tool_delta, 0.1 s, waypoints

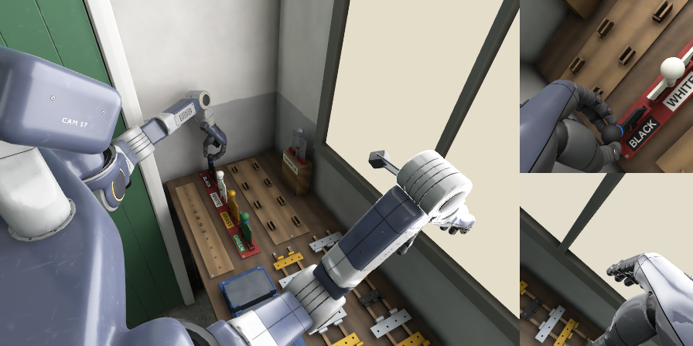R 314 491 377, 0 100 0, 83 0 55, 96, tips 15 -12 123, 21 106 124, 4 106 125, -13 107 122, -28 104 102. L -193 760 972, -40 91 -8, -89 -41 -18, 19, tips 15 -30 124, 24 -63 125, 6 -63 125, -10 -42 56, -22 -42 51. Base. Camera 1749, 0 66 75, 100 0 0

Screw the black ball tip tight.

R500500500500500500500t500500500 L501501502500466575486t501485496i499506498m500507497r501501501l500500500 B500500500
